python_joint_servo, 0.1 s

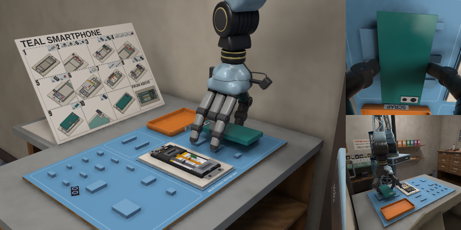R joints 63 33 11 116 -11 32 -113, 406 -470 914, 0 0 -100, 36 93 0, 68, tips 0 -47 172, 30 106 171, 0 45 173, -30 106 170. Torso joints 527. Camera 226 430 1308, 32 -87 -37, -94 -35 0
arm.servo_j([1.093, 0.581, 0.192, 2.023, -0.195, 0.553, -1.971])
arm.gripper.move(0.068)
arm.move_thumb(0.000, -0.047, 0.172)
arm.move_index(0.030, 0.106, 0.171)
arm.move_middle(0.000, 0.045, 0.173)
arm.move_ring(-0.030, 0.106, 0.170)
torso.move(0.527)

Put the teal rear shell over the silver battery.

arm.servo_j([0.999, 0.543, 0.176, 2.086, -0.160, 0.522, -1.914])
arm.gripper.move(0.053)
arm.move_thumb(0.000, -0.042, 0.172)
arm.move_index(0.030, 0.105, 0.171)
arm.move_middle(0.000, 0.036, 0.173)
